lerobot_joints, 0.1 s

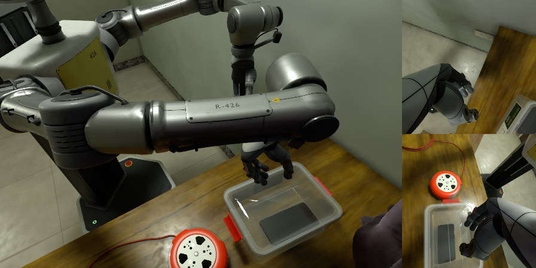R joints 102 47 -99 51 -61 96 23, 737 -237 218, 48 -2 -88, -88 3 -48, 37, tips 14 25 134, 25 78 136, 7 78 136, -12 77 132. L joints 94 46 -75 81 -75 83 -23, 645 13 207, 17 -72 -67, 16 -65 74, 36, tips 14 -25 134, 25 -77 135, 6 -77 135, -11 -77 131. Torso joints 576. Camera 696 -578 684, -24 66 -71, 96 26 -8
{"right_j1.pos": 102.1, "right_j2.pos": 47.4, "right_j3.pos": -98.6, "right_j4.pos": 50.6, "right_j5.pos": -61.5, "right_j6.pos": 96.1, "right_j7.pos": 22.6, "right_grip.pos": 36, "right_thumb_x.pos": 14.3, "right_thumb_y.pos": 24.6, "right_thumb_z.pos": 133.7, "right_index_x.pos": 25.1, "right_index_y.pos": 78.3, "right_index_z.pos": 136.0, "right_middle_x.pos": 6.6, "right_middle_y.pos": 78.3, "right_middle_z.pos": 135.9, "right_ring_x.pos": -11.8, "right_ring_y.pos": 77.2, "right_ring_z.pos": 131.5, "left_j1.pos": 93.5, "left_j2.pos": 45.8, "left_j3.pos": -75.3, "left_j4.pos": 80.6, "left_j5.pos": -75.0, "left_j6.pos": 82.9, "left_j7.pos": -22.7, "left_grip.pos": 34, "left_thumb_x.pos": 14.3, "left_thumb_y.pos": -24.7, "left_thumb_z.pos": 134.2, "left_index_x.pos": 25.0, "left_index_y.pos": -76.5, "left_index_z.pos": 135.2, "left_middle_x.pos": 6.1, "left_middle_y.pos": -76.7, "left_middle_z.pos": 135.5, "left_ring_x.pos": -11.1, "left_ring_y.pos": -77.3, "left_ring_z.pos": 130.9, "t1.pos": 576.0}

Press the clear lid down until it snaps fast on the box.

{"right_j1.pos": 104.3, "right_j2.pos": 54.9, "right_j3.pos": -96.9, "right_j4.pos": 65.4, "right_j5.pos": -61.0, "right_j6.pos": 95.7, "right_j7.pos": 30.2, "right_grip.pos": 35, "right_thumb_x.pos": 14.2, "right_thumb_y.pos": 24.8, "right_thumb_z.pos": 133.7, "right_index_x.pos": 25.2, "right_index_y.pos": 77.1, "right_index_z.pos": 135.8, "right_middle_x.pos": 6.6, "right_middle_y.pos": 77.5, "right_middle_z.pos": 135.9, "right_ring_x.pos": -11.8, "right_ring_y.pos": 77.2, "right_ring_z.pos": 131.5, "left_j1.pos": 93.5, "left_j2.pos": 45.8, "left_j3.pos": -75.3, "left_j4.pos": 80.6, "left_j5.pos": -75.0, "left_j6.pos": 82.9, "left_j7.pos": -22.7, "left_grip.pos": 35, "left_thumb_x.pos": 14.8, "left_thumb_y.pos": -24.2, "left_thumb_z.pos": 134.5, "left_index_x.pos": 24.5, "left_index_y.pos": -76.6, "left_index_z.pos": 135.2, "left_middle_x.pos": 6.4, "left_middle_y.pos": -76.9, "left_middle_z.pos": 135.9, "left_ring_x.pos": -11.0, "left_ring_y.pos": -77.0, "left_ring_z.pos": 130.8, "t1.pos": 576.1}
